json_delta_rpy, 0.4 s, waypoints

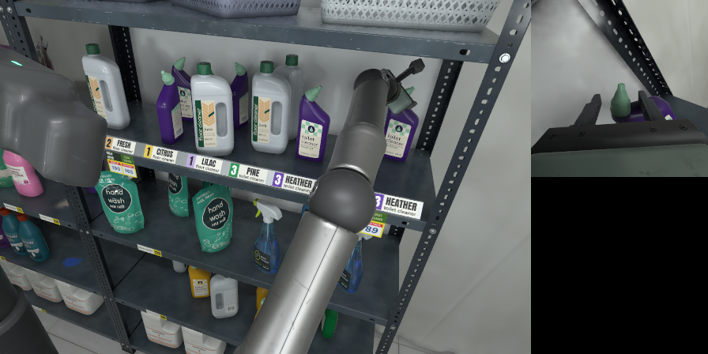R 819 -174 955, 87 -40 -29, -49 -69 -53, 62. Base. Camera -143 -95 1240, 80 26 -54, 33 -94 3

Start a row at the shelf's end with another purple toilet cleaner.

{"arm": {"position": {"x": -0.2, "y": -0.3, "z": 0.2}, "grip": 0.18}}
